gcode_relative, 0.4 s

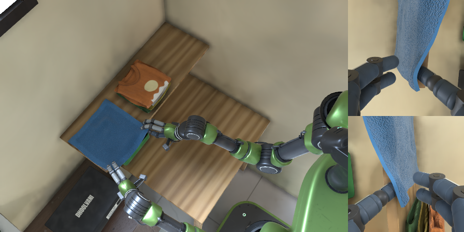R 673 10 1161, 92 33 -20, 21 0 98, 18, tips 0 -17 146, 12 17 147, -12 20 147. L 673 219 1161, 93 -32 -19, -20 0 -98, 21, tips 0 20 145, 12 -17 147, -12 -19 147. Base. Camera 190 400 2493, 28 -34 -90, -81 -58 -4

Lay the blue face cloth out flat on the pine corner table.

T1 G91 G1 X-1.1 Y0.0 Z-4.6 A0.0 B0.0 C0.0 S1.7
T1 M100 (thumb) 0.0 6.9 0.0
T1 M100 (index) 0.0 -6.6 0.1
T1 M100 (middle) 0.0 -5.5 0.0
T2 G91 G1 X-1.1 Y0.0 Z-4.9 A0.0 B0.0 C0.0 S6.5
T2 M100 (thumb) 0.0 -5.7 0.0
T2 M100 (index) 0.0 6.6 0.1
T2 M100 (middle) 0.0 5.5 0.0
